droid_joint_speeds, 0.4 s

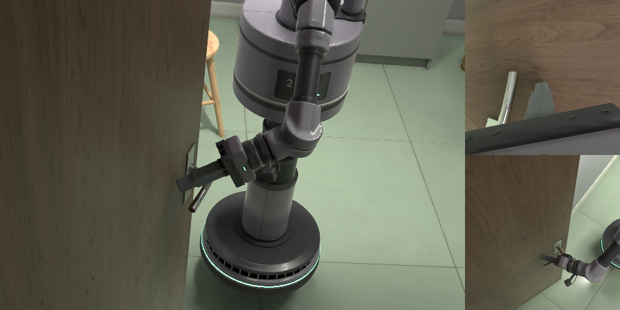R joints 10 71 61 -102 69 6, 661 -331 1060, 17 -89 -43, 25 -38 89, 0. Torso joints 274. Camera 1742 -392 2043, -76 11 -64, 6 99 10

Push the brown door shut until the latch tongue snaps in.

[0.10, -0.02, 0.06, -0.05, -0.09, 0.07, 1.00, 0.000]
